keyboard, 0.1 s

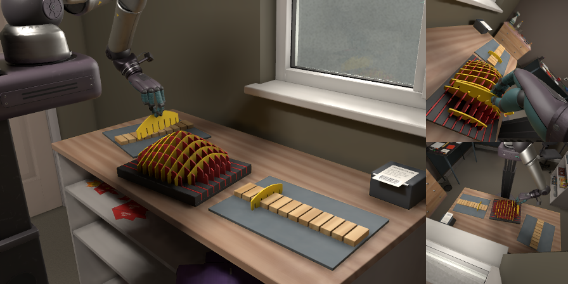R -199 438 1381, 11 99 -10, 76 -14 -63, 0, tips 15 41 124, 24 53 125, 6 54 125, -10 42 56, -22 42 51. Base. Camera 632, -1 37 93, 100 4 0

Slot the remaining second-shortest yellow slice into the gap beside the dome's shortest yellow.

> f2 s1
